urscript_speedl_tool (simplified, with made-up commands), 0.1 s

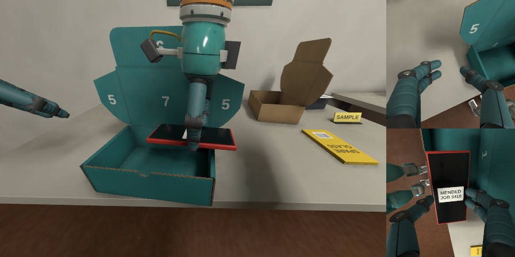R 6 116 201, -6 100 3, 12 -2 99, 60, tips 0 -41 145, 12 36 147, -12 36 147. L -303 105 259, 28 74 61, 90 1 -43, 35, tips 0 27 146, 12 -26 147, -12 -25 147. Base. Head 0 30. Camera 1060, 0 50 87, 100 0 0

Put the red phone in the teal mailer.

right: speedl(in_tool([0.208, 0.020, 0.019, 0.00, 0.00, 0.00]), a=5)
right: rq_move(164)
right: set_thumb([0.000, 0.000, 0.000])
right: set_index([0.000, 0.000, 0.000])
right: set_middle([0.000, 0.000, 0.000])
left: speedl(in_tool([0.000, 0.000, 0.000, 0.00, 0.00, 0.00]), a=5)
left: rq_move(184)
left: set_thumb([0.000, 0.000, 0.000])
left: set_index([0.000, 0.000, 0.000])
left: set_middle([0.000, 0.000, 0.000])
set_base([0.000, 0.000, 0.00])
set_head([0.00, 0.00])
